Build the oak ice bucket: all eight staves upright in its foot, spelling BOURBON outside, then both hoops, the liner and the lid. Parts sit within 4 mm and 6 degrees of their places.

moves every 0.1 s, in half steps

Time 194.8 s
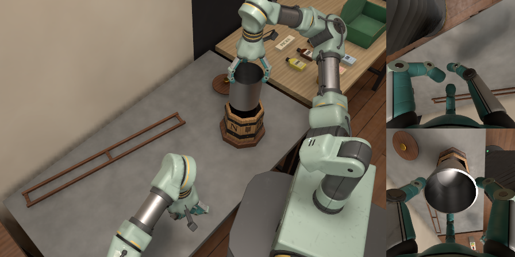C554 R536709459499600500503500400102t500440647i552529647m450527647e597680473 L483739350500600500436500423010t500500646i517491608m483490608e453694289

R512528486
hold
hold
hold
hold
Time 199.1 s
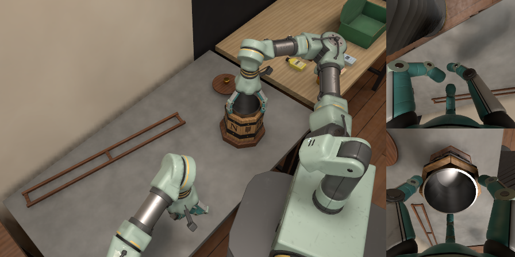C554 R537744458500600500503500400118t500432647i559533647m443532647e604699476 L483739350500600500436500423010t500500646i517491608m483490608e453694289

Rm498502500
hold
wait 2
R502488496
R502474496
R502452496
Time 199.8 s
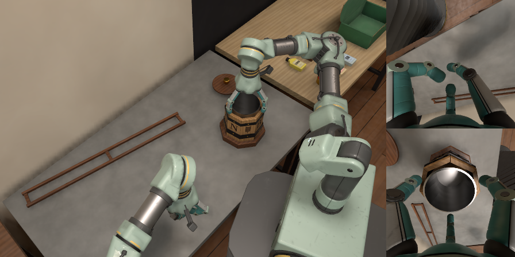C554 R537742458500600500503500400120t500432647i559534647m441534647e603698476 L483739350500600500436500423010t500500646i517491608m483490608e453694289

R500432497
R500426497
R500434497
R502456496
hold
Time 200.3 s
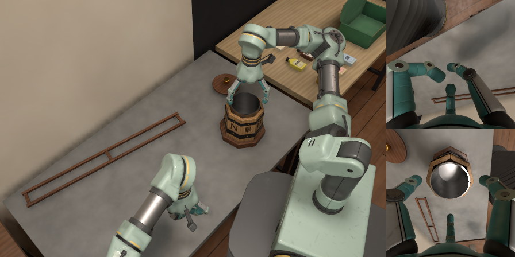C554 R537730458500600500503500400120t500432647i559534647m441534647e601694476 L483739350500600500436500423010t500500646i517491608m483490608e453694289

hold
R501496499
hold
Rt500502500i501500500
R500500508t500510500i493496500m507496500
R496504525t500513500i491495500m510495500
R489512558i491495500m509495500
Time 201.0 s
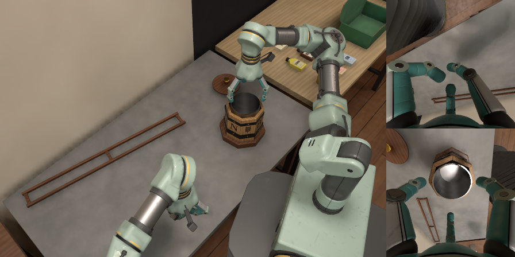C554 R536730461500600500503500400103t500442647i552530647m448530647e601694476 L483739350500600500436500423010t500500646i517491608m483490608e453694289

R483518590i491495500m509495500
R477524618t500503500i491495500m510495500
R475528634t500503500i491494500m510495500
R474534641503500500500t500506500i490494500m510494500
R474538644t500508500i490494500m509494500
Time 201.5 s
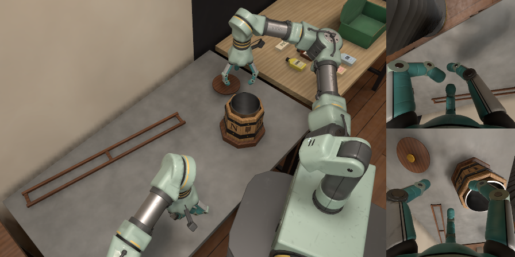C554 R531737486500600499503499400078t500449647i539523647m461523647e599695476 L483739351500600500436500423010t500500646i517491608m483490608e453694289

R475550639t500508500i496498500m504497500
R475564634t500511500i496498500m504498500e442498506
R478578623t500504499i494496498m506497498
R479588611t500503500i498499500m502499500
R482592591t500503499i496498499m504497499
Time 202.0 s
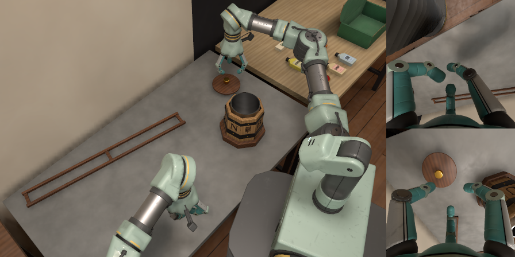C554 R526752513500600499503499400062t500458647i533519646m467519646e588696477 L483739351500600500436500423010t500500646i517491608m483490608e453694289

R485594569t500509499i491495498m509495498
R490584542t500502500i501501500m499501500
R495570518
R498544504
R500522497
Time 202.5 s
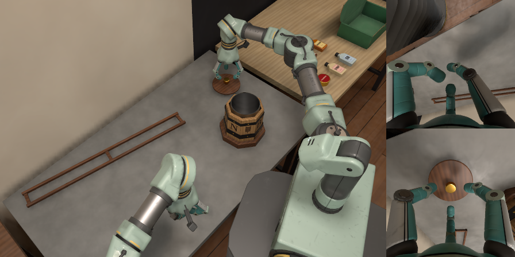C554 R524768521500600500503500400061t500461646i533519646m467519646e580702478 L483739351500600500436500423010t500500646i517491608m483490608e453694289

hold
hold
hold
R502508496t500505500i496497500m504498500
R503520497t500512500i490494500m510494500
R503530497i490494500
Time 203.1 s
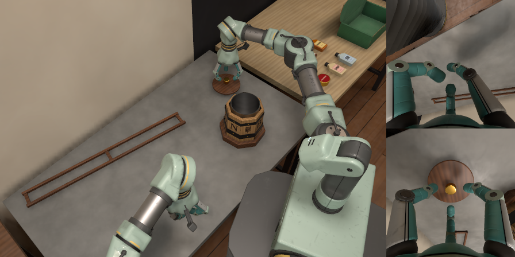C554 R524770521500600500503500400053t500466647i530517647m470518646e581703478 L483739350500600500436500423010t500500646i517491608m483490608e453694289

R502530496t500503499i496497499m504497499
R500528497t500502500i498499500m502499500
R502524496t500503499i497498499m503498499
R500516497t500509498i490495497m509495497
R502506496t500501500i499500500m501499500
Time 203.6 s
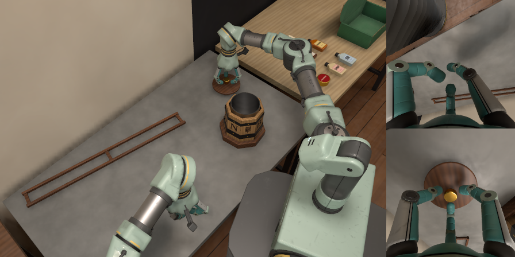C554 R524776521500600500503500400035t500475645i522512645m478513645e580706478 L483739350500600500436500423010t500500646i517491608m483490608e453694289

Rt500504499i494497498m506497498
Rt500497502i504502502m497502502
hold
hold
hold
Rt500509500i493496500m506496500
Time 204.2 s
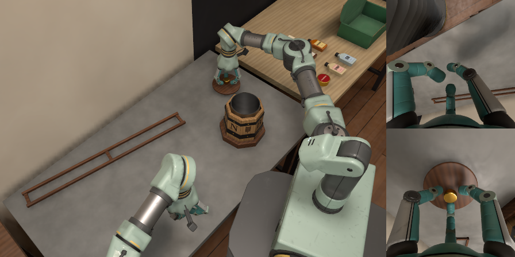C554 R524777521500600500503500400036t500474647i523513646m478513646e580706478 L483739350500600500436500423010t500500646i517491608m483490608e453694289

Rt500513500i490494500m510494500
Rt500513500i490494500m510494500
Rt500502499i495497500m505497500
Rt500505496i494497496m505496496
Rt500509494i489494493m511493493
